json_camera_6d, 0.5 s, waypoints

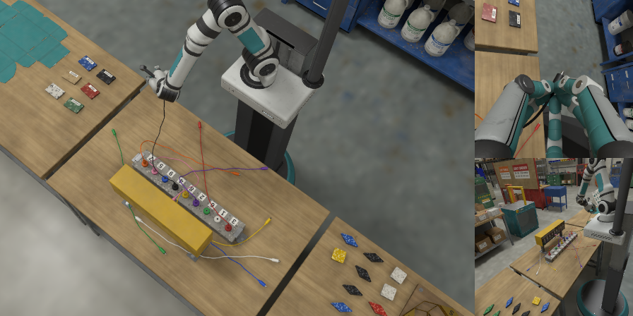R -325 -335 1897, -29 -36 89, 95 -1 30, 7, tips 0 -11 145, 10 -3 144, 7 9 144, -6 11 144, -11 -6 144. Base. Camera 1965, 6 -42 -90
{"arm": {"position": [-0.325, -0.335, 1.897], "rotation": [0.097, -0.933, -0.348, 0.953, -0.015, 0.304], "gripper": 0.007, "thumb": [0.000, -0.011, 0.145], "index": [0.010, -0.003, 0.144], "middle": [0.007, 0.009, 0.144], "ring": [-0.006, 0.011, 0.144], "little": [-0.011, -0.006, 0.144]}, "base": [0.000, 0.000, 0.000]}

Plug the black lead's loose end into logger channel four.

{"arm": {"position": [-0.288, -0.214, 1.924], "rotation": [-0.198, -0.924, -0.327, 0.839, -0.332, 0.430], "gripper": 0.000, "thumb": [0.000, -0.008, 0.143], "index": [0.005, -0.002, 0.141], "middle": [0.004, 0.005, 0.141], "ring": [-0.004, 0.006, 0.141], "little": [-0.006, -0.002, 0.141]}, "base": [0.000, 0.000, 0.000]}
